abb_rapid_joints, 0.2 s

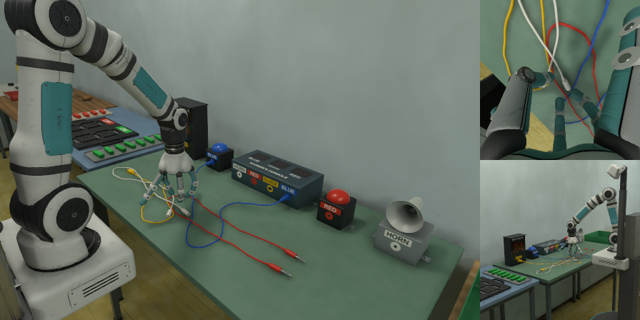R joints -17 5 130 -1 45 95, 426 108 65, 0 -1 -100, 20 -98 1, 40, tips 0 -28 147, 113 -37 129, 16 23 146, -17 22 146, -112 -36 130. Torso joints 562. Base. Camera -67 -647 582, 65 64 -41, 70 -71 2
MoveAbsJ [-16.6,5.1,130.2,-0.5,45.0,95.2], vmax, fine, tool0;
g_MoveTo 39.8;
Set_thumb [0.0,-28.0,146.6];
Set_index [112.9,-36.6,128.9];
Set_middle [16.1,22.7,146.5];
Set_ring [-16.7,22.3,146.4];
Set_little [-111.6,-36.2,130.4];
Set_torso [561.6];
Set_base [0.0,0.0,0.0];

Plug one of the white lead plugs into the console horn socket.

MoveAbsJ [-16.4,6.7,131.1,-0.5,42.4,93.1], vmax, fine, tool0;
g_MoveTo 39.6;
Set_thumb [0.0,-27.9,146.9];
Set_index [113.0,-36.3,128.8];
Set_middle [16.1,22.9,146.4];
Set_ring [-16.9,22.5,146.5];
Set_little [-112.0,-36.4,130.0];
Set_base [0.0,0.1,0.0];
